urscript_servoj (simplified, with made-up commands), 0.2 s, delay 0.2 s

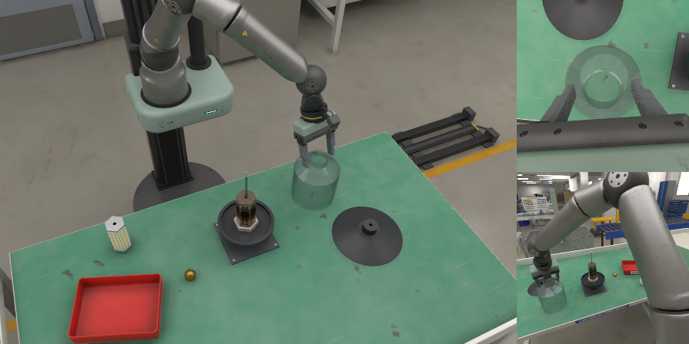R joints -1 34 42 102 -47 43 -122, 538 288 161, 31 5 -95, 17 -99 0, 76. Torso joints 468. Camera 1243 -227 1087, -59 28 -76, 41 91 2
servoj([-0.0225, 0.5946, 0.7325, 1.7888, -0.8164, 0.7438, -2.1292])
rq_move(78)
set_torso([0.468])

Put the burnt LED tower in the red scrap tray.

servoj([0.1116, 0.4755, 0.7785, 1.8598, -0.7433, 0.7283, -2.1994])
rq_move(85)
